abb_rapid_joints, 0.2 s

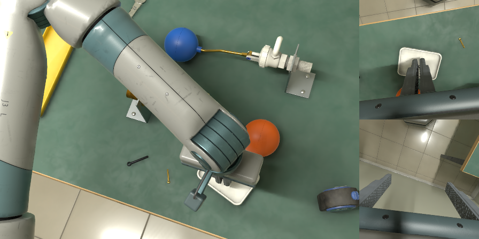R joints 115 1 -92 70 -66 97 -110, 604 92 297, 0 0 -100, 0 100 0, 128. L joints 12 106 -27 132 92 -69 113, 354 500 50, 0 0 -100, -98 21 0, 5. Torso joints 628. Camera 400 326 921, -16 31 -94, 98 13 -12
T_ROB_R: MoveAbsJ [115.2,0.8,-92.2,69.8,-65.7,96.8,-110.0], vmax, fine, tool0;
T_ROB_R: g_MoveTo 128.0;
T_ROB_L: MoveAbsJ [12.4,106.2,-27.4,131.8,92.5,-68.7,113.4], vmax, fine, tool0;
T_ROB_L: g_MoveTo 4.9;
Set_torso [627.9];

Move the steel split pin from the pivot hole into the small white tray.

T_ROB_R: MoveAbsJ [115.2,0.8,-92.2,69.7,-65.7,96.8,-110.1], vmax, fine, tool0;
T_ROB_L: MoveAbsJ [11.7,105.2,-27.8,131.6,91.1,-68.4,113.8], vmax, fine, tool0;
T_ROB_L: g_MoveTo 0.0;
